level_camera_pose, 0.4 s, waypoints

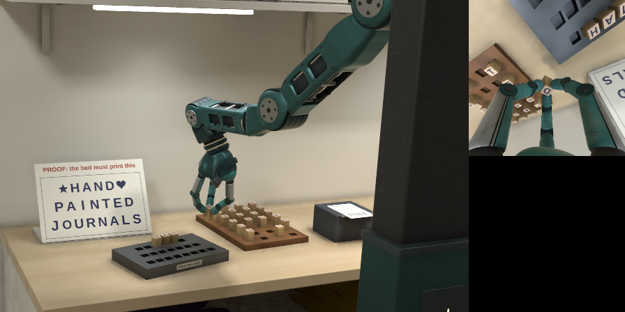R -35 554 1873, -14 96 23, -85 -24 47, 17, tips 0 -15 152, 15 9 152, -15 9 152. Base. Camera 649, 1 22 98, 100 -5 0
R491638718486596523415476547017t500500500i500500500m500500500 B500500500

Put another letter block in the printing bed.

R478637705494598521477478595002t500506497i493495496m507495496
